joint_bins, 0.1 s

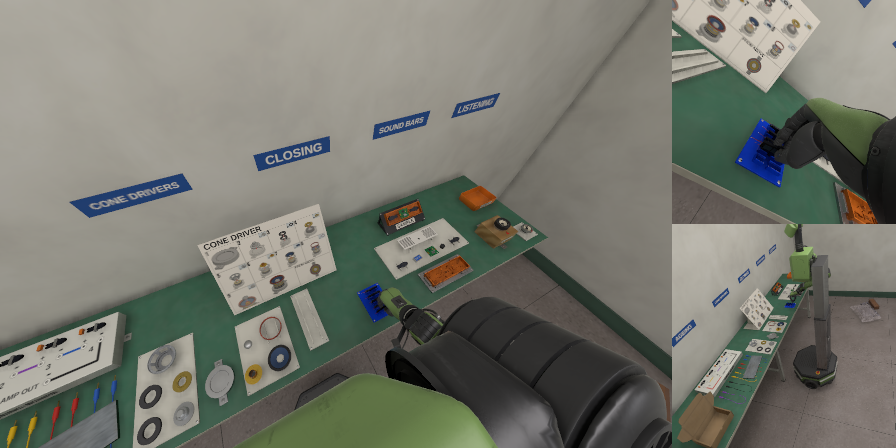R joints -37 27 104 -20 25, 293 -306 73, 17 -7 -98, 98 0 17, 2, tips 15 37 125, 24 53 125, 7 56 125, -10 42 58. Torso joints 907. Base. Camera 119 -34 857, 57 -28 -77, -44 -90 0

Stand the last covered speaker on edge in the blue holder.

130 128 123 131 127 0 128 128 128 128 128 128 128 128 128 128 128 128 128 128 128 128
